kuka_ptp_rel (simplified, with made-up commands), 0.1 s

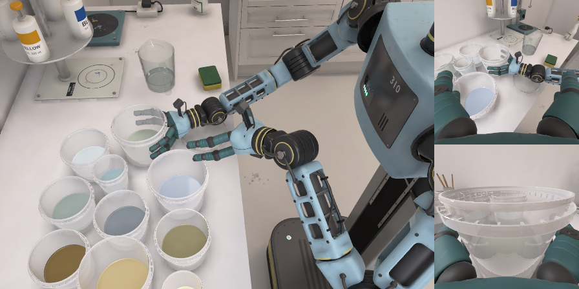R joints 21 27 -38 71 -141 -14 -94, 660 -163 75, 93 37 -1, 38 -93 0, 112, tips 18 -73 126, 19 74 126, -19 70 128, -19 -70 128. L joints 27 30 -46 134 24 -62 114, 455 -30 242, 63 -65 -43, -71 -70 1, 112, tips 19 89 117, 19 -87 118, -19 -87 118, -19 88 117. Torso joints 766. Camera 486 521 874, -3 -62 -78, -100 5 0

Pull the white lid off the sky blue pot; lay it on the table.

R: PTP_REL {A1 -0.99, A2 -0.74, A3 0.90, A4 0.89, A5 -0.12, A6 0.57, A7 -1.11}
